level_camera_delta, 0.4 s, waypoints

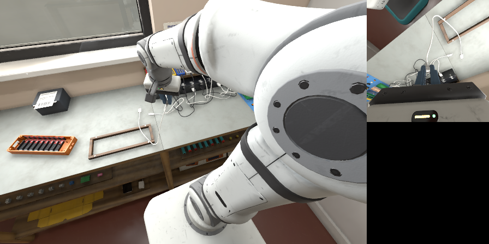R -62 389 430, 4 96 26, -98 0 17, 11. Base. Camera 572, 0 77 64, 100 0 0

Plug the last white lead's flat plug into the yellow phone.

R538528633501463499489 B500500500
